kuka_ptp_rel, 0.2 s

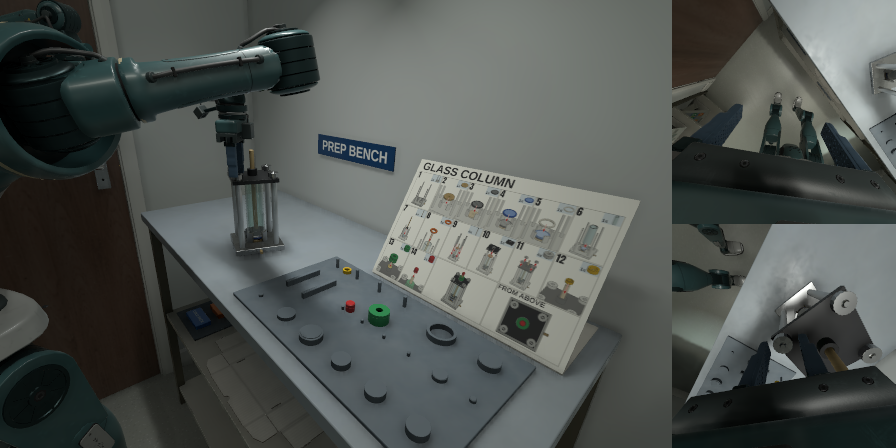R joints 110 51 -107 105 -78 86 129, 452 -235 226, 0 0 -100, 98 21 0, 40. L joints 109 39 -82 108 -70 104 -107, 393 137 338, 0 0 -100, 0 -100 0, 110. Torso joints 490. Base. Camera -299 -676 412, 91 22 -36, 25 -97 3

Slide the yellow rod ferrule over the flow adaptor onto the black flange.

R: PTP_REL {A1 3.46, A2 0.62, A3 -0.16, A4 -0.63, A5 2.53, A6 2.35, A7 -1.34}
